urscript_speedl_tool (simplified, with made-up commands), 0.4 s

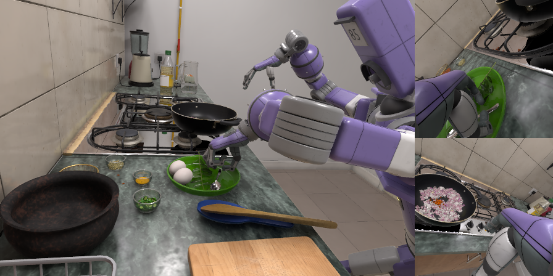R 230 171 1077, 0 100 0, -93 0 36, 96, tips 15 -12 123, 21 106 124, 4 106 125, -13 107 122. L 71 358 685, -4 99 -10, 99 3 -12, 5, tips 17 -32 106, 18 -62 108, 6 -43 73, -10 -40 65. Camera 1252, 4 35 94, 99 -10 0

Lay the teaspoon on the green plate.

right: speedl(in_tool([0.000, 0.000, 0.000, 0.00, 0.00, 0.00]), a=5)
right: rq_move(0)
right: set_thumb([0.000, 0.000, 0.000])
right: set_index([0.000, 0.000, 0.000])
right: set_middle([0.000, 0.000, 0.000])
right: set_ring([0.000, 0.000, 0.000])
left: speedl(in_tool([-0.032, -0.003, -0.109, 0.00, 0.00, 0.00]), a=5)
left: rq_move(240)
left: set_thumb([0.000, 0.000, 0.000])
left: set_index([0.000, 0.000, 0.000])
left: set_middle([0.001, -0.002, 0.003])
left: set_ring([0.000, 0.000, 0.000])
